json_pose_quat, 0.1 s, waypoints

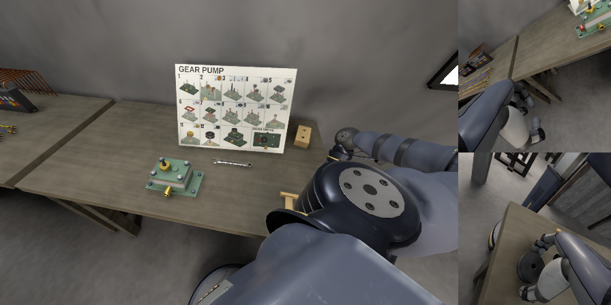R 87 -489 876, 0 0 -100, -31 95 0, 68, tips 15 5 124, 24 88 125, 6 88 125, -10 41 66, -21 39 59. L 401 399 1099, 0 0 -100, -86 51 0, 9, tips 18 -30 107, 18 -64 108, 6 -43 74, -10 -40 66, -22 -39 60. Base. Head -42 48. Camera 109 -53 1419, 50 -45 -74, -67 -74 0
{"right": {"position": [0.087, -0.489, 0.876], "rotation": [0.002, 0.155, -0.988, -0.001], "gripper": 0.068, "thumb": [0.015, 0.005, 0.124], "index": [0.024, 0.088, 0.125], "middle": [0.006, 0.088, 0.125], "ring": [-0.010, 0.041, 0.066], "little": [-0.021, 0.039, 0.059]}, "left": {"position": [0.401, 0.399, 1.099], "rotation": [0.001, -0.497, 0.868, 0.000], "gripper": 0.009, "thumb": [0.018, -0.030, 0.107], "index": [0.018, -0.064, 0.108], "middle": [0.006, -0.043, 0.074], "ring": [-0.010, -0.040, 0.066], "little": [-0.022, -0.039, 0.060]}, "base": [0.000, 0.000, 0.000], "head": [-0.732, 0.838]}

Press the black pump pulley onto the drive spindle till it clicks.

{"right": {"position": [0.087, -0.489, 0.877], "rotation": [0.001, 0.150, -0.989, -0.001], "gripper": 0.065, "thumb": [0.015, 0.008, 0.124], "index": [0.024, 0.086, 0.125], "middle": [0.006, 0.086, 0.125], "ring": [-0.010, 0.041, 0.065], "little": [-0.022, 0.040, 0.059]}, "left": {"rotation": [0.000, -0.500, 0.866, 0.002], "gripper": 0.010, "thumb": [0.017, -0.030, 0.107], "index": [0.017, -0.064, 0.107], "middle": [0.007, -0.043, 0.075], "little": [-0.021, -0.039, 0.060]}, "head": [-0.717, 0.842]}
